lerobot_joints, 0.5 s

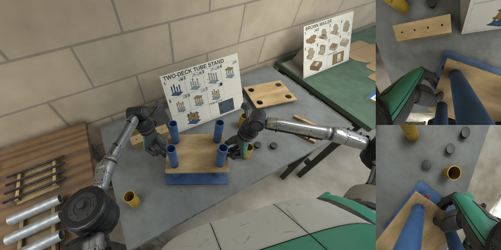R joints 83 79 -82 121 -86 71 -24, 444 -223 113, 32 74 -59, -31 -51 -80, 11, tips 15 39 124, 23 65 125, 6 64 125, -10 43 56, -22 42 51. L joints 93 4 -90 42 103 -95 69, 535 -27 114, -73 -39 -55, -46 -32 83, 9, tips 15 -40 124, 24 -64 125, 7 -64 125, -10 -43 56, -22 -42 51. Torso joints 214. Base. Camera 164 43 770, 56 -25 -79, -45 -89 -4
{"right_j1.pos": 83.0, "right_j2.pos": 79.2, "right_j3.pos": -82.3, "right_j4.pos": 120.7, "right_j5.pos": -86.5, "right_j6.pos": 70.6, "right_j7.pos": -24.1, "right_grip.pos": 11, "right_thumb_x.pos": 14.9, "right_thumb_y.pos": 38.7, "right_thumb_z.pos": 124.0, "right_index_x.pos": 23.4, "right_index_y.pos": 64.8, "right_index_z.pos": 124.6, "right_middle_x.pos": 6.5, "right_middle_y.pos": 64.0, "right_middle_z.pos": 125.0, "right_ring_x.pos": -10.2, "right_ring_y.pos": 43.1, "right_ring_z.pos": 55.9, "right_little_x.pos": -21.9, "right_little_y.pos": 41.5, "right_little_z.pos": 50.9, "left_j1.pos": 93.2, "left_j2.pos": 3.6, "left_j3.pos": -89.9, "left_j4.pos": 41.9, "left_j5.pos": 103.1, "left_j6.pos": -95.2, "left_j7.pos": 69.3, "left_grip.pos": 10, "left_thumb_x.pos": 15.5, "left_thumb_y.pos": -39.7, "left_thumb_z.pos": 123.6, "left_index_x.pos": 24.3, "left_index_y.pos": -64.0, "left_index_z.pos": 125.4, "left_middle_x.pos": 6.8, "left_middle_y.pos": -63.9, "left_middle_z.pos": 124.8, "left_ring_x.pos": -10.1, "left_ring_y.pos": -43.1, "left_ring_z.pos": 55.8, "left_little_x.pos": -22.0, "left_little_y.pos": -42.2, "left_little_z.pos": 50.9, "t1.pos": 213.7, "forward.pos": 0.0, "left.pos": 0.0, "turn_left.pos": 0.0}

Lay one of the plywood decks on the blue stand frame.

{"right_j1.pos": 83.0, "right_j2.pos": 79.1, "right_j3.pos": -82.3, "right_j4.pos": 120.7, "right_j5.pos": -86.5, "right_j6.pos": 70.8, "right_j7.pos": -24.0, "right_grip.pos": 20, "right_thumb_x.pos": 14.7, "right_thumb_y.pos": 33.6, "right_thumb_z.pos": 124.1, "right_index_x.pos": 23.5, "right_index_y.pos": 68.4, "right_index_z.pos": 124.6, "right_middle_x.pos": 6.7, "right_middle_y.pos": 68.8, "right_middle_z.pos": 125.2, "right_ring_x.pos": -10.6, "right_ring_y.pos": 42.6, "right_ring_z.pos": 55.4, "right_little_x.pos": -21.4, "right_little_y.pos": 41.5, "right_little_z.pos": 50.8, "left_j1.pos": 93.3, "left_j2.pos": 3.6, "left_j3.pos": -90.0, "left_j4.pos": 42.1, "left_j5.pos": 103.1, "left_j6.pos": -95.2, "left_j7.pos": 69.4, "left_grip.pos": 22, "left_thumb_x.pos": 15.3, "left_thumb_y.pos": -31.1, "left_thumb_z.pos": 124.1, "left_index_x.pos": 24.3, "left_index_y.pos": -69.6, "left_index_z.pos": 125.5, "left_middle_x.pos": 6.8, "left_middle_y.pos": -69.8, "left_middle_z.pos": 125.0, "left_ring_x.pos": -10.1, "left_ring_y.pos": -42.8, "left_ring_z.pos": 56.7, "left_little_x.pos": -21.8, "left_little_y.pos": -42.2, "left_little_z.pos": 51.9, "t1.pos": 213.7, "forward.pos": 0.1, "left.pos": 0.2, "turn_left.pos": 0.0}
